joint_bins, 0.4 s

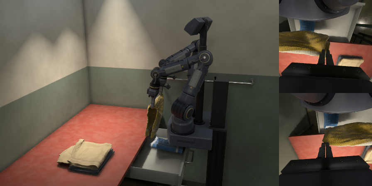R joints -8 -6 28 129 -20 64 44, 267 -126 1116, 12 0 -99, 0 100 0, 3. L joints -120 42 -113 129 20 65 -5, 266 131 1116, 11 0 -99, 0 100 0, 4. Torso joints 582. Base. Camera -140 1778 1768, 27 -91 -32, -96 -28 -2

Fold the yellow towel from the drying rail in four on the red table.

132 150 126 157 107 86 151 1 152 123 165 158 142 83 124 8 128 128 128 128
